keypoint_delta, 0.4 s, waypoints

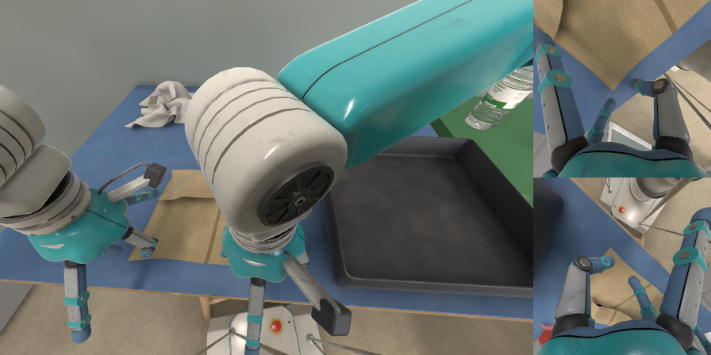R -4 293 81, 0 100 -1, -99 0 12, 32, tips 0 -23 123, 95 0 110, 0 22 123, -93 0 111. L -200 298 99, 1 100 0, 100 -1 -7, 32, tips 0 23 123, 95 0 110, 0 -23 123, -96 0 108. Base. Head -9 52. Camera 345, 0 79 62, 100 0 0

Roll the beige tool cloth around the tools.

R499536508506499497497500503t500500500i501500498m500500500r496500496 L505532508500501506499501494t500500500i502500498m500499500r500500500 B500500500
